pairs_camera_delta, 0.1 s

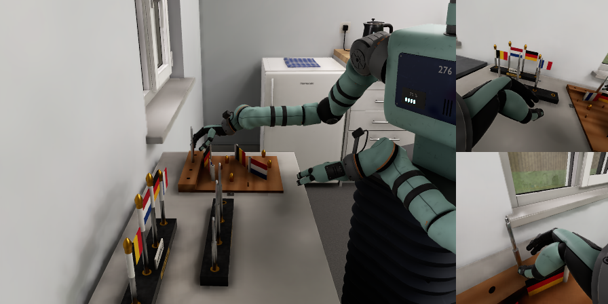R -108 -21 1393, -60 77 -21, -63 -29 72, 32, tips 12 17 105, 20 61 105, 5 62 106. L 196 64 995, -38 25 89, 88 -19 43, 13, tips 13 -26 105, 18 -52 105, 4 -52 105. Base. Camera 589, -1 -92 -38

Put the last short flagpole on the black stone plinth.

R: position x=-11 y=+9 z=-6 rotation rx=+0.1 ry=+0.1 rz=+0.1 grip=-10 thumb thumb_x=+0 thumb_y=+6 thumb_z=+0 index index_x=+0 index_y=-5 index_z=+0 middle middle_x=+0 middle_y=-6 middle_z=+0 | L: position x=+0 y=+0 z=+0 grip=+1 thumb thumb_x=+0 thumb_y=-1 thumb_z=+0 index index_x=+0 index_y=+0 index_z=+0 middle middle_x=+0 middle_y=+0 middle_z=+0 | base forward=+0 left=+0 turn_left=+0.0
